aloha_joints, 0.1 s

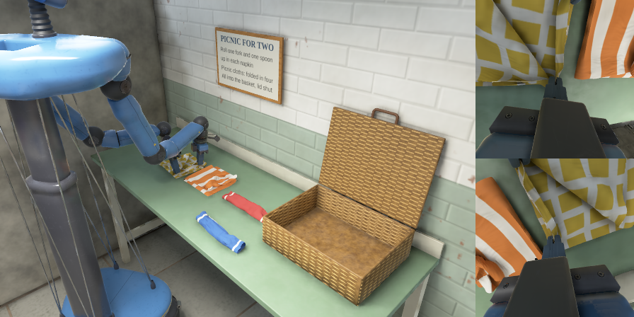R joints 18 15 87 7 -102 -152, 509 -330 856, 2 11 -99, 70 70 9, 2. L joints -51 30 63 11 -85 14, 399 -248 854, -6 -22 -97, -59 -78 21, 2. Torso joints 727. Base. Camera -1054 -1033 1772, 84 27 -47, 29 -96 -3
[-0.895, 0.516, 1.101, 0.187, -1.478, 0.252, 0.03, 0.317, 0.258, 1.516, 0.114, -1.787, -2.651, 0.02, 0.727, 0.000, 0.000, 0.000]

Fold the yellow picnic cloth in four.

[-0.895, 0.517, 1.099, 0.187, -1.476, 0.252, 0.22, 0.317, 0.259, 1.515, 0.114, -1.786, -2.651, 0.21, 0.727, 0.000, 0.000, 0.000]
